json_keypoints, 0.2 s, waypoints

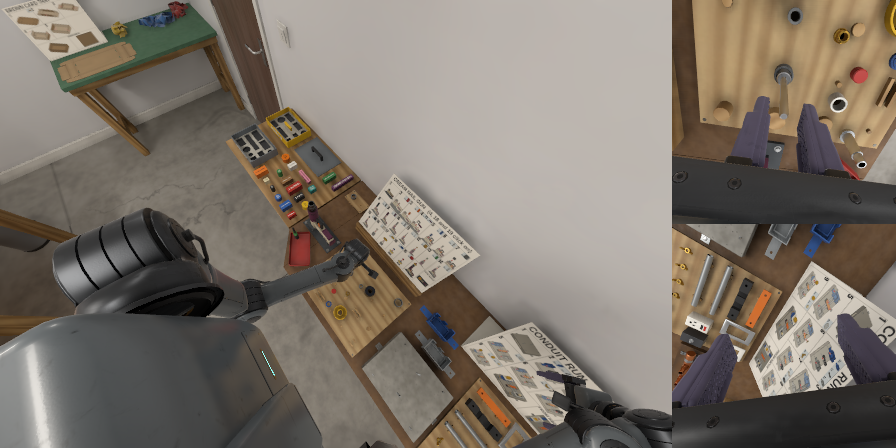R 511 -392 389, 0 0 -100, 74 67 0, 94. L 374 182 135, 0 0 -100, -100 -2 0, 28. Base. Camera 195 48 1053, 24 33 -91, 81 -59 0
{"right": {"points": [510.3, -392.1, 509.1, 468.3, -430.0, 388.9, 552.8, -353.4, 389.3]}, "left": {"points": [374.3, 181.2, 255.0, 349.9, 181.0, 135.1, 398.2, 182.1, 135.0]}, "base": [0.0, 0.0, 0.000]}

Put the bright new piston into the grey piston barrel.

{"right": {"points": [510.5, -392.0, 509.2, 468.5, -429.9, 389.0, 552.9, -353.3, 389.4]}, "left": {"points": [373.9, 181.6, 226.4, 363.8, 181.5, 106.4, 384.1, 181.9, 106.4]}, "base": [0.3, -0.3, 0.000]}
